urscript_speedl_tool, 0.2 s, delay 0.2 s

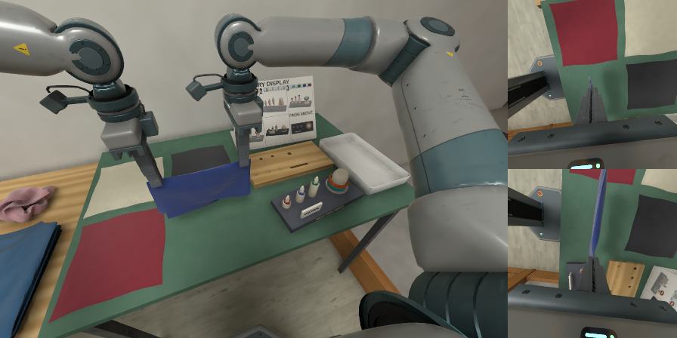R -27 321 375, 0 100 0, -33 0 94, 2. L -226 321 304, 0 100 0, -34 0 94, 2. Base. Head -20 43. Camera 566, 0 68 73, 100 0 0

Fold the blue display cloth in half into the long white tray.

speedl(in_tool([0.001, -0.001, -0.019, 0.00, 0.00, 0.00]), a=5) # right
rq_move(249) # right
speedl(in_tool([0.001, -0.001, -0.017, 0.00, 0.00, 0.00]), a=5) # left
rq_move(249) # left
set_base([0.000, 0.000, 0.00])
set_head([0.00, 0.00])
